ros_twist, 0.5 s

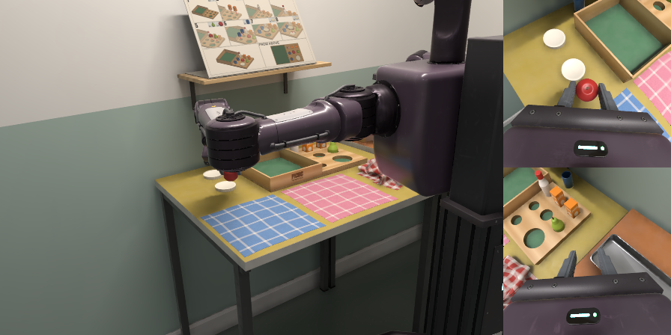R 657 -201 117, 32 56 -76, 87 -49 1, 41. L 441 414 91, 56 -31 -77, -49 -87 0, 42. Base. Camera -700 697 539, 89 -27 -35, -31 -95 -6

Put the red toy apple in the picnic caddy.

right_twist: {linear: {x: 0.000, y: -0.001, z: 0.000}, angular: {x: 0.00, y: 0.00, z: 0.00}}
right_gripper: {position: 0.041}
left_twist: {linear: {x: 0.085, y: -0.209, z: 0.003}, angular: {x: 0.00, y: 0.00, z: 0.00}}
left_gripper: {position: 0.039}
cmd_vel: {linear: {x: 0.000, y: 0.000}, angular: {z: 0.000}}
